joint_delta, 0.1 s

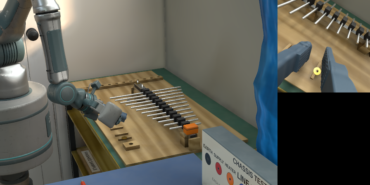R joints 61 40 131 95 56 2, 417 -276 97, 80 27 -54, 38 -92 11, 24. Torso joints 147. Base. Camera 177 -1748 707, 19 92 -33, 97 -22 -5

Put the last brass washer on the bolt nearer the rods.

R512543532660531426500 B500500500
